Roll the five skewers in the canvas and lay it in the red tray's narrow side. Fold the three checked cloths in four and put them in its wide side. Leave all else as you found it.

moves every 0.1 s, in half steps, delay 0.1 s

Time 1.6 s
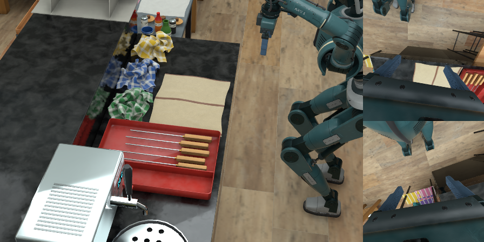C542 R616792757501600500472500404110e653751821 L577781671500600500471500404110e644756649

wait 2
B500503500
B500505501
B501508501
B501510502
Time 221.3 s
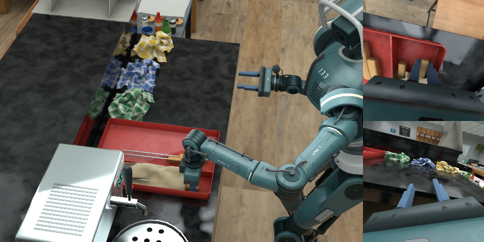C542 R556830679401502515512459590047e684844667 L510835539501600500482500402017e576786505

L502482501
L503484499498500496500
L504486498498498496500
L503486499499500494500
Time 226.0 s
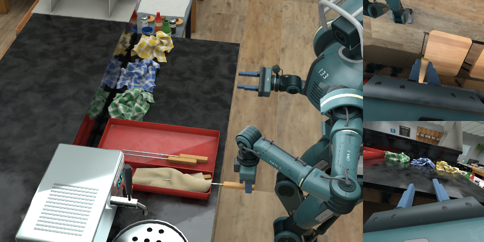C542 R556830679401502515512459590047e684845667 L554824531510600499482500402017e608778488

L521500495
L519500496
L519498496
L522498496
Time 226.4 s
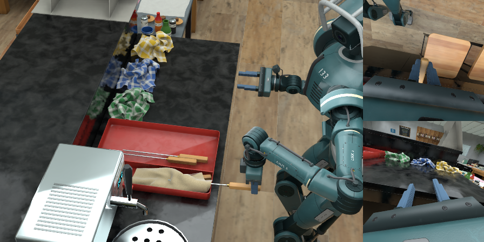C542 R556830679401502515512459590047e684845667 L559825530510600499482500402017e613777487

L522500496
L522500496
L521500497
L519500496
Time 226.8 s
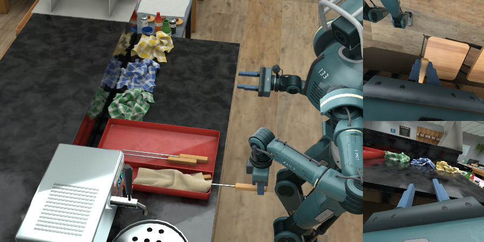C542 R556830679401502515512459590047e684845667 L563824530509600499482500402017e618776486

L512500496
hold
hold
hold
hold
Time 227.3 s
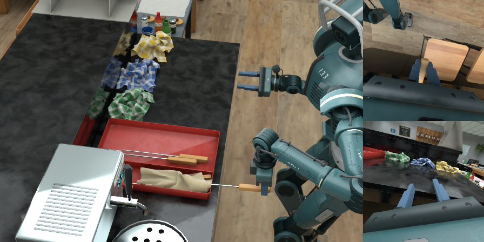C542 R556830679401502515512459590047e684845667 L565824529510600499482500402017e621775486

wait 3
L511498498
L522496496501500498500
L528494495
L531494494
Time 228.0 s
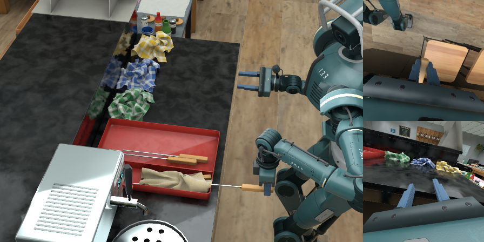C542 R556830680401502515512459590047e684845667 L569824529510599499482501402017e623774485

L534494492498500499500
L536494493e537500499
L539494493
L540494491501500498500
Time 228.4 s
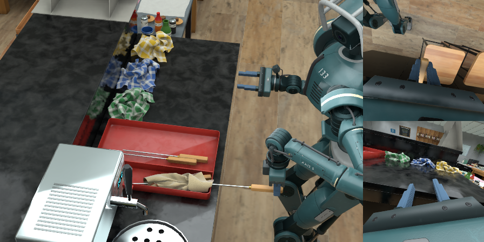C542 R556830679401502515512459590047e684845667 L576823527510599498482500402017e631773485

L542494492
L541494494
L539494493
L537492491
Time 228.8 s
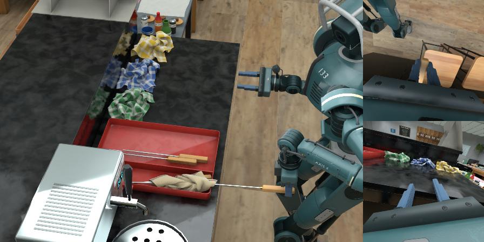C542 R556830680401502515512459590047e684844667 L585821526511599498482500402017e641772487

L534492492499500497500
L532494493
L528496495
L521496495e529508507
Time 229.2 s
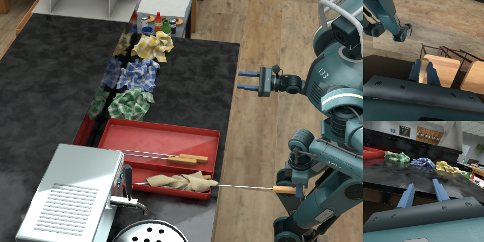C542 R556830679401502515512459590047e684844667 L593820524513599498482500402017e650770489

L511496495e517508504
L504498498
hold
hold
hold
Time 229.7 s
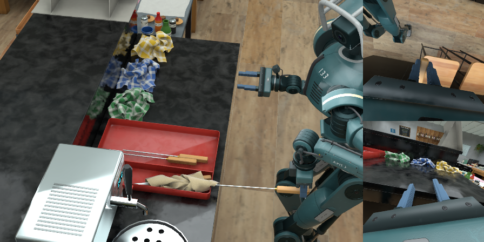C542 R556830680401502515512459590047e684845667 L595819523513599498482500402017e654771490

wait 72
L507500497499500497500
L514498497500500493500e505484503
L515496496498500492500e505476503
L514496497497500493500e502480504
L511494498497500493500e499482502
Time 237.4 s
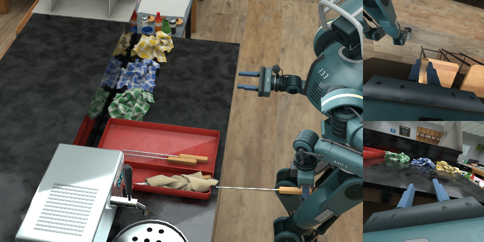C542 R556830680401502515512459590047e684845667 L597819523517599498482501402017e655768491

L507494497498502492500e494482498
L502494497501506496500
L502496497501512498500e501490503
L499494497498516499500e497484501
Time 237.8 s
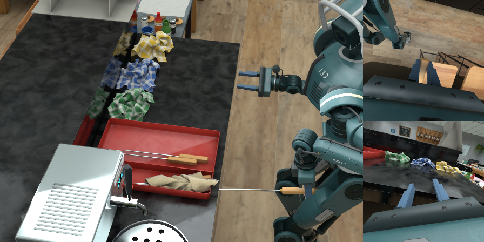C542 R556830680401502515512459590047e684845667 L599818522521598496480501402017e654765491

L497494498498516499500
L495492497500516500500e496486502
L495492497500516500500e496484502
L495492497500516500500e493486503
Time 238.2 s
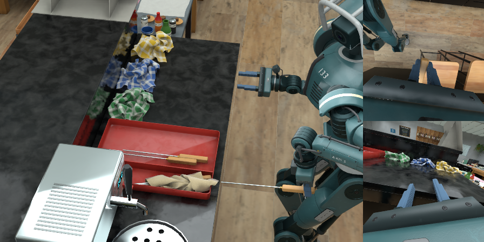C542 R556830679401502515512459590047e684845667 L598816522521597493468500405017e653762491

L492492497500514500500e490492500
L494494498500508500500e490496500
Le497496501
hold
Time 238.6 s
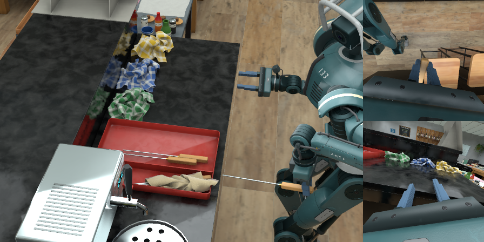C542 R556830679401502515512459590047e684845667 L597815521521597491459500409017e652760491

hold
hold
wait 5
L487490508501500503500
L475482515503500507500
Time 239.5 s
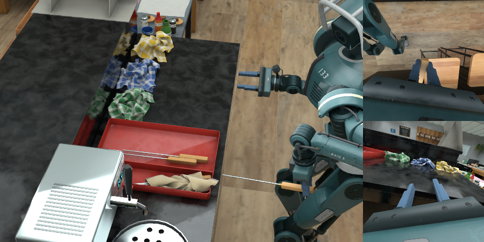C542 R556830679401502515512459590047e684845667 L597815521521597491459500409017e652760491

L469482520504498508500
L467484524504498508500
L463486526504498508500
L462492527504498508500
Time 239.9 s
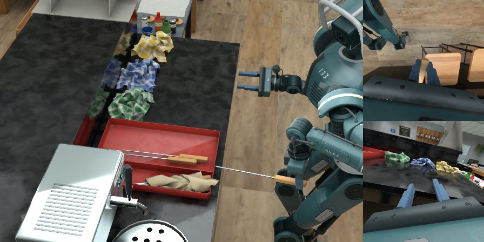C542 R556830679401502515512459590047e684845667 L590811525516599494460500408017e645761489

L461498532503496507500
L459500535501494506500
L454502539501494503500
L451506544501494503500
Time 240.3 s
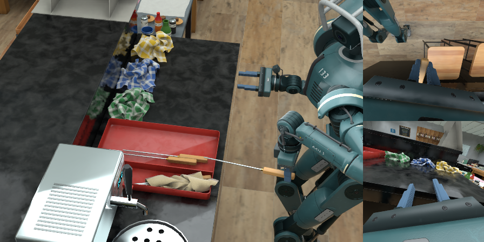C542 R556830679401502515512459590047e684845667 L582810532511599496463500407017e633765486

L449508550502494504500
L446508555502494504500
L445510557499494504500
L442510557499494504500
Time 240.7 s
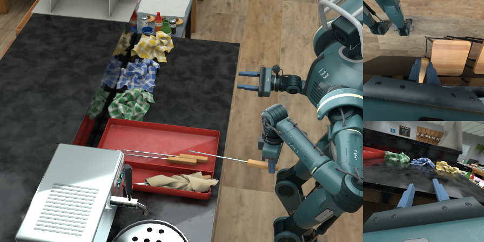C542 R556830679401502515512459590047e684845667 L570812543509600498467501405017e610777487

L442510557502494504500e410542543
L442512557502494504500e422522544
L441512554501494506500e434506540
L442512553501494506500e444492537
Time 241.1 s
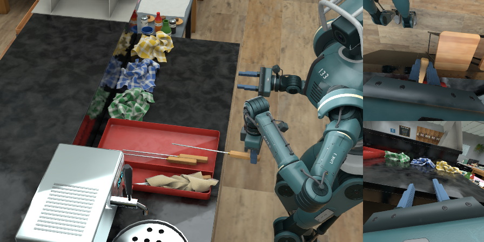C542 R556830680401502515512459590047e684845667 L557814555507600498472500404017e589786496

L443512548502494504500e452486535
L442512546502494504500e455484537
L440512542502494504500e461480532
L439514541501494503500e459488540
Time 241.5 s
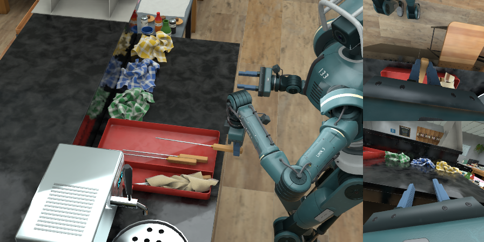C542 R556830679401502515512459590047e684844667 L544817566505600499477500403017e577784504

L434512540501496503500e458496544
L433514539502496504500e462504545
L434514537502496504500e464506546
L434514537501496503500
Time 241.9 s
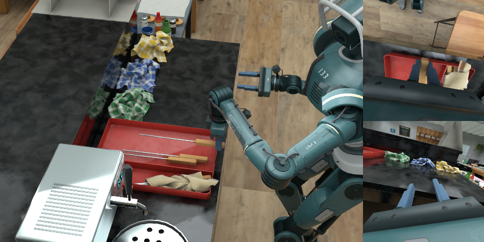C542 R556830680401502515512459590047e684844667 L529820574503600500481500402017e568783514

L439514533499496504500
L449516528501496503500
L462518520502496504500
L471520514502496504500
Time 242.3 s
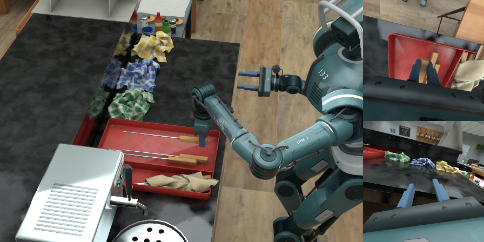C542 R556830680401502515512459590047e683846668 L516824582502600500484500401017e560784524

L484520509
L492520504
L495520504
L496520502
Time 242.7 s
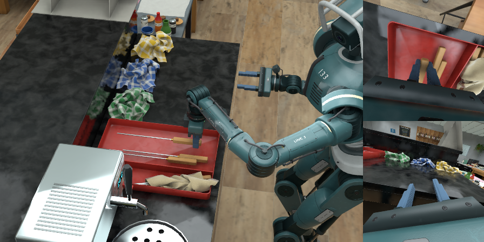C542 R556830680401502515512459590047e683846668 L512828584500600500486500401017e559786527

L498522503
L499522502
L499522502
L497522501
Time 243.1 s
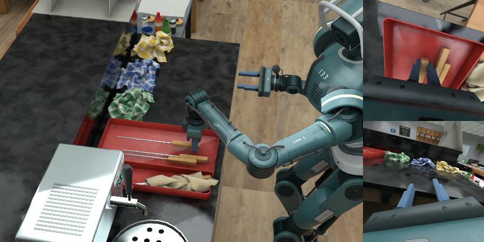C542 R556830680401502515512459590047e683846668 L511833584501600500486501401017e559788527

L500514500
L500504500
hold
hold
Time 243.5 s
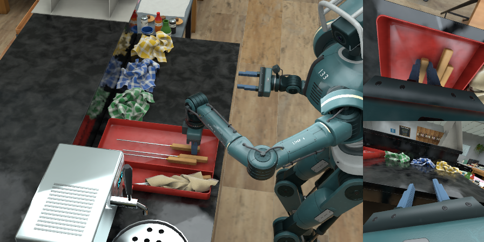C542 R556830679401502515512459590047e683846668 L511836584500600500486501401017e559789528

L500500500500500500510
L500500500500500500509
hold
hold
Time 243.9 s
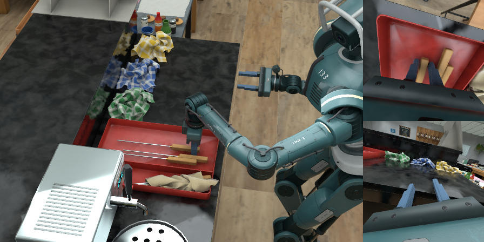C542 R556830680401502515512459590047e683846668 L511836584500600500486501401026e559789528

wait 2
Re503482495 L501484498e500484500
L501470498
L504472498
L506482495
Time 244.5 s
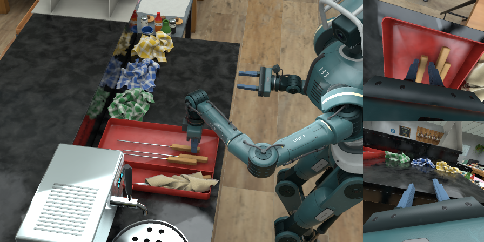C542 R556830679401502515512459590047e684843667 L511832584500600500486501401026e559787527

L509488487
L514496476
L519502465
L523502460
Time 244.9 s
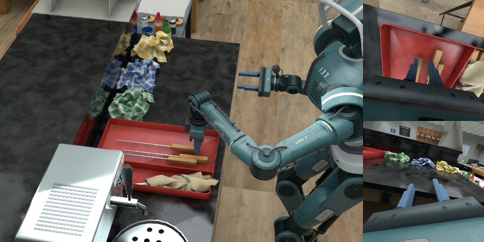C542 R556830680401502515512459590047e684843667 L514830580500600500486501401026e561786524

L520500463
L516500472
L508504484
L503508492
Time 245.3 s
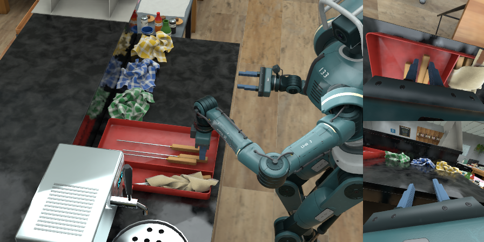C542 R556830679401502515512459590047e684843667 L518830573500600500486500401026e566786517

L501514498
L503518499
L501522498
L501522498
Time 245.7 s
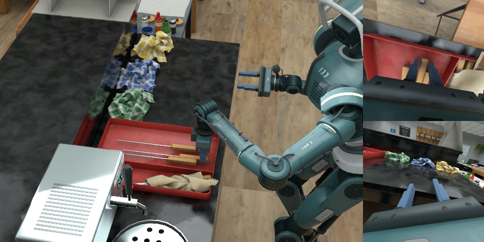C542 R556830680401502515512459590047e684843667 L519834573500600500486500401026e567787516

L500514500
hold
hold
L500500500
L500500500500500500495
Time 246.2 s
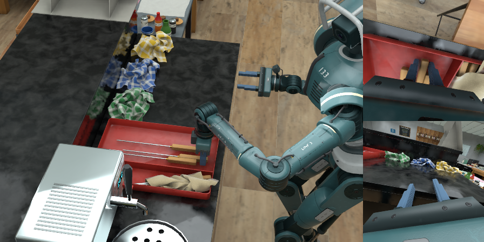C542 R556830680401502515512459590047e684843667 L519836572500600500486500401026e567789516

hold
L500500500500500500495
hold
L500500500500500500495
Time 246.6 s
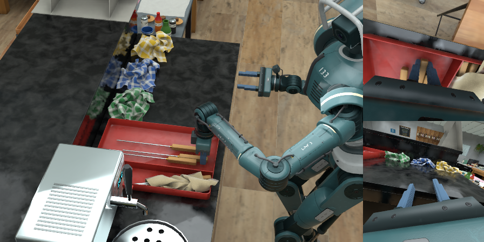C542 R556830680401502515512459590047e684843667 L519836572500600500486500401017e567789516

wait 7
L500498507
L502496516
L502496516
L499498512
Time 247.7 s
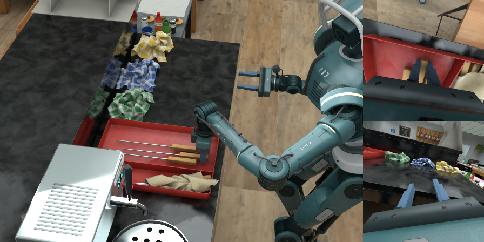C542 R556830680401502515512459590047e684843667 L519836575500600500486500401017e566789517

L496498507
L493500503
L489500502
L483500503
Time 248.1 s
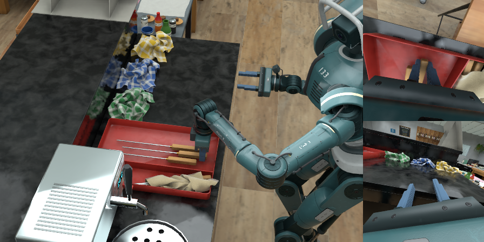C542 R556830679401502515512459590047e684843667 L518836576500600500486500401017e565789518

L481500504
L478500504
L475502505
L475502505
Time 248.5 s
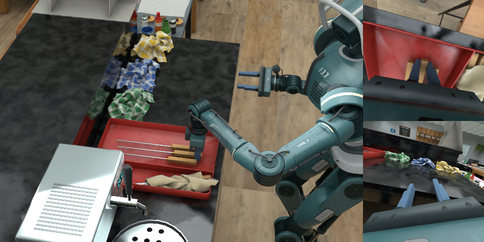C542 R556830679401502515512459590047e684843667 L513836576501600500486500401017e563789521

L482500502
hold
L500500500
hold
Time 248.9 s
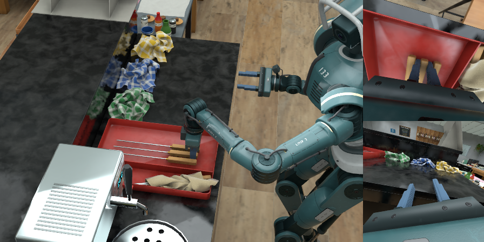C542 R556830679401502515512459590047e684843667 L510836577500600500486500401017e562789523

L501500498500500500510
L500500500500500500506
L500500500
hold
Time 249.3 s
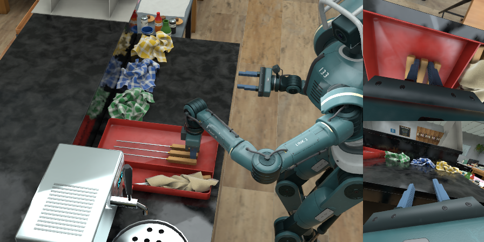C542 R556830680401502515512459590047e684843667 L510836577500600500486500401023e562789523

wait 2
L500482500
L500464500e498480499
L500460500e498478499
L502464497500500500511e499484497
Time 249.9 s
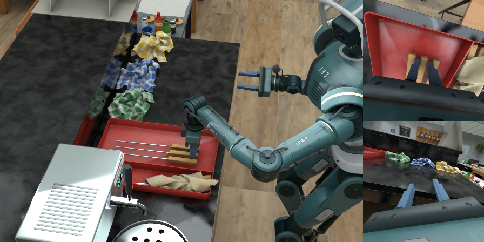C542 R556830679401502515512459590047e684843667 L510831577500600500486500401023e562787523

L502468494e499488497
L498470492500500500521e499486497
L497470486
L499474477498500499514
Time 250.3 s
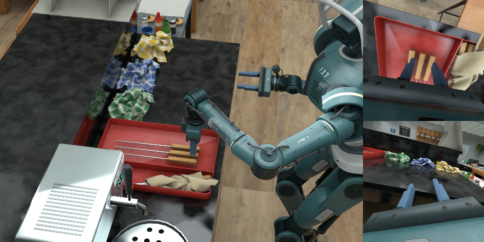C542 R556830680401502515512459590047e684843667 L510824575500600501486501401046e562783523

L497474469
L495476465500500500514
L494476459
L494478452500500500514
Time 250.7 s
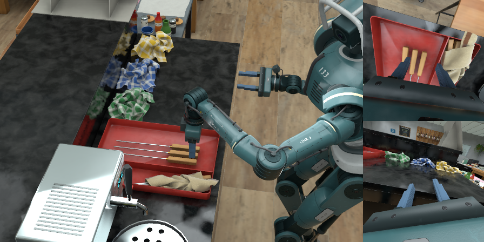C542 R556830679401502515512459590047e684843667 L510818568500600500485500401068e563781520

L494480448
L494482445500500500513
L492484441
L492486441
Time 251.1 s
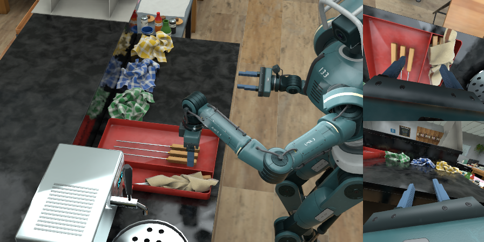C542 R556830680401502515512459590047e684843667 L508814557500600501485501401090e567779515

L496492463
L499498487
hold
hold
L498514499500492500495
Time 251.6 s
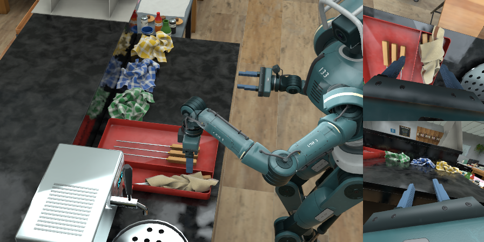C542 R556830680401502515512459590047e684843667 L508813550500600500485500401090e569778512

L498526496500486500500
L496532495500484500495
L498530496500484500500
L498528496500484500495
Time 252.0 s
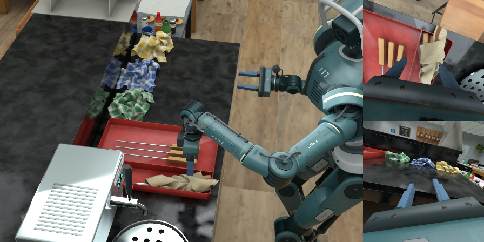C542 R556830679401502515512459590047e684843667 L507817549500600500494500400082e569780512

L499526497500484500500e502502497
L498524499500484500495
L498522499500486500500
L500520500500492500495
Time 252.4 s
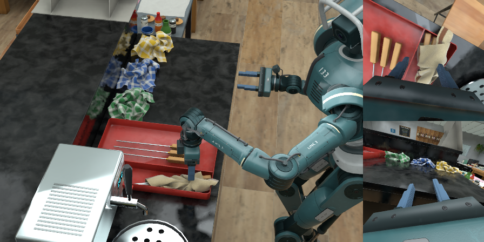C542 R556830679401502515512459590047e684843667 L507823549500600500506500400072e570782511

L500518500
L500518500500500500495
L500518500
L500516500500500500495
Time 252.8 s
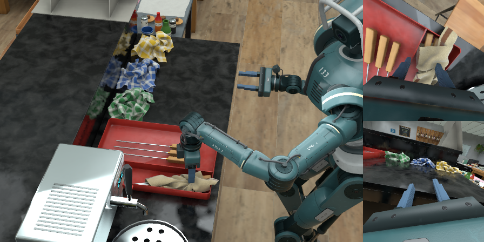C542 R556830680401502515512459590047e684843667 L507827549500600500510500400062e570783511

L500514500
L500512500500500500495
L500512500
L501514498500500500495
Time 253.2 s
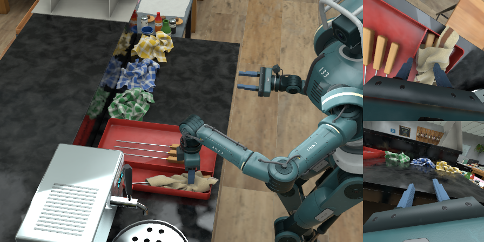C542 R556830680401502515512459590047e684843667 L507830549500600500510500400052e571784511

hold
L502514494498500499495
hold
L501514491497500498495
